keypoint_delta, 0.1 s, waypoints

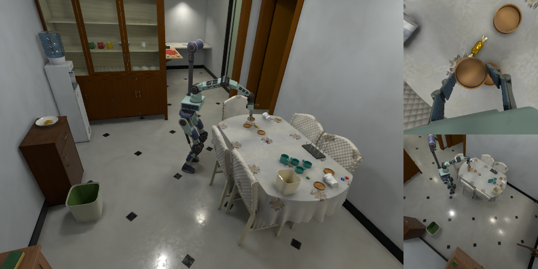R 646 1172 2184, 21 98 -5, -24 1 -97, 86. Base. Camera 2031, 3 55 83, 100 -6 0

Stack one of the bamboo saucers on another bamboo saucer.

R462499460497502494499500505 B500500500
